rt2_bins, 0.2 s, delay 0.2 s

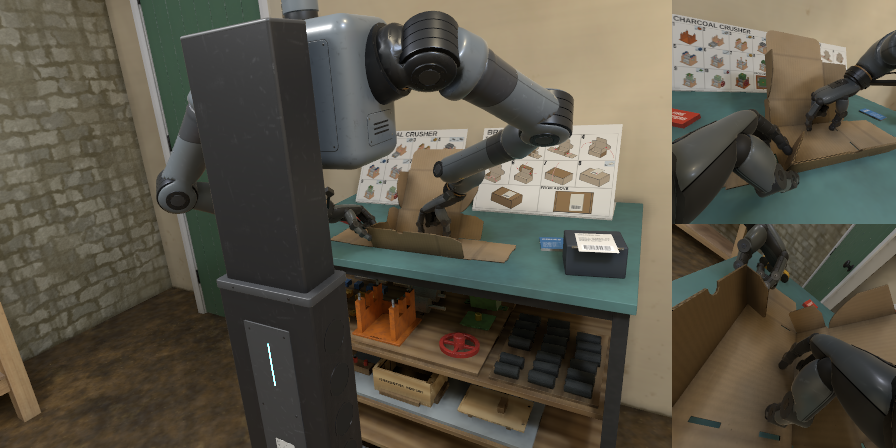R 527 -46 19, 1 0 -100, 26 97 0, 36, tips 17 10 124, 27 81 125, 6 44 67, -13 41 59. L 419 106 49, 4 -70 -71, -100 2 -8, 14, tips 17 -22 124, 25 -62 125, 6 -44 75, -13 -40 67. Base. Camera -665 -506 482, 79 53 -30, 53 -84 -10

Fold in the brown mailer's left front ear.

0 128 128 128 128 128 128 200 128 128 128 128 128 128 128 128 128 128 128 128 128 126 128 127 130 128 234 128 129 128 128 134 127 128 128 128 128 128 128 128 128 128
